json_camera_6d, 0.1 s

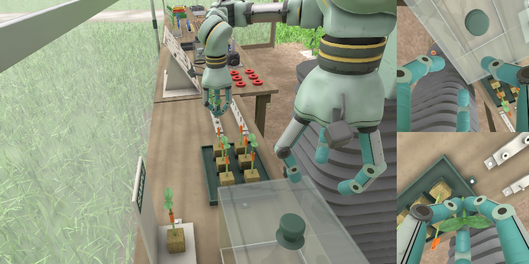R 62 -68 828, 7 84 54, 88 -30 36, 0, tips 0 -8 146, 8 4 147, -6 3 147. L 170 53 360, 7 84 54, -99 11 -4, 54, tips 0 35 147, 30 -18 147, -31 -17 147. Base. Camera 539, -7 -84 -54
{"right": {"position": [0.062, -0.068, 0.828], "rotation": [-0.464, -0.452, 0.762, 0.883, -0.305, 0.357], "gripper": 0.000, "thumb": [0.000, -0.008, 0.146], "index": [0.008, 0.004, 0.147], "middle": [-0.006, 0.003, 0.147]}, "left": {"position": [0.170, 0.053, 0.360], "rotation": [0.089, 0.531, -0.843, -0.993, 0.109, -0.036], "gripper": 0.054, "thumb": [0.000, 0.035, 0.147], "index": [0.030, -0.018, 0.147], "middle": [-0.031, -0.017, 0.147]}, "base": [0.000, 0.000, 0.000]}

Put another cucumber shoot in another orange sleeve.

{"right": {"position": [0.062, -0.054, 0.786], "rotation": [-0.623, -0.380, 0.684, 0.779, -0.383, 0.497], "gripper": 0.000, "thumb": [0.000, -0.005, 0.145], "index": [0.003, 0.002, 0.144], "middle": [-0.001, 0.001, 0.144]}, "left": {"position": [0.170, 0.053, 0.360], "rotation": [0.089, 0.531, -0.843, -0.993, 0.109, -0.037], "gripper": 0.054, "thumb": [0.000, 0.035, 0.147], "index": [0.030, -0.018, 0.147], "middle": [-0.031, -0.017, 0.147]}, "base": [0.000, 0.000, 0.000]}
